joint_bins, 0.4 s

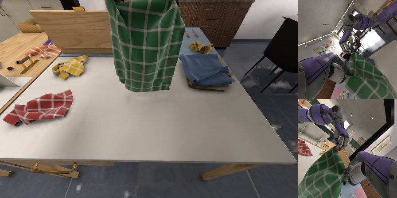R joints 122 42 -54 97 88 -67 -3, 578 -71 1193, 34 22 -91, 49 78 38, 0, tips 15 42 123, 22 53 126, 3 48 124, -12 47 121. L joints 115 38 -42 88 98 -76 -28, 578 89 1192, 33 -29 -90, -23 90 -37, 0, tips 13 -61 115, 22 -51 123, 3 -55 124, -13 -51 122. Torso joints 374. Base. Head 0 50. Camera 180 1 1249, 64 0 -77, 0 -100 0

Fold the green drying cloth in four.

128 127 128 128 127 128 129 0 128 128 128 128 128 128 128 128 128 128 128 128 128 129 128 128 129 128 127 0 128 128 128 128 128 128 128 128 128 128 128 128 128 129 133 128 128 128
